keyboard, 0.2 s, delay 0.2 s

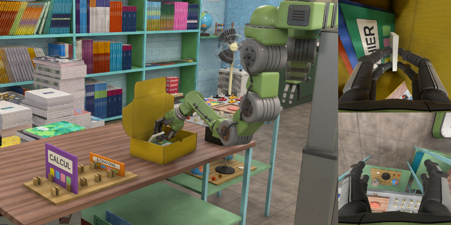R 685 513 2363, 0 100 0, -55 0 -84, 126, tips 18 -74 147, 18 74 147, -18 74 147, -18 -74 147. L -16 598 1913, -57 72 40, -59 -69 42, 9, tips 18 12 147, 18 -13 147, -18 -13 147, -18 12 147. Base. Camera 675, 1 25 97, 100 -4 0

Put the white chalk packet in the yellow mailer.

L> z4
